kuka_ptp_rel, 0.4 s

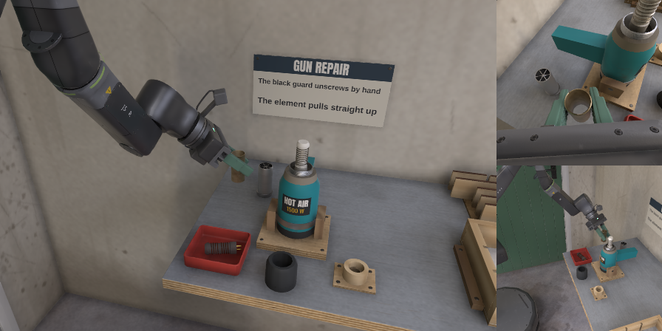R joints 23 60 79 -78 41 -58, 627 -407 131, 11 -74 -67, -99 -14 0, 29. Torso joints 471. Camera -99 -324 539, 87 -11 -49, -12 -99 1

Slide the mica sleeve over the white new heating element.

PTP_REL {A1 3.72, A2 -7.32, A3 -1.45, A4 8.58, A5 1.99, A6 -12.74}
GRIP(24.9)
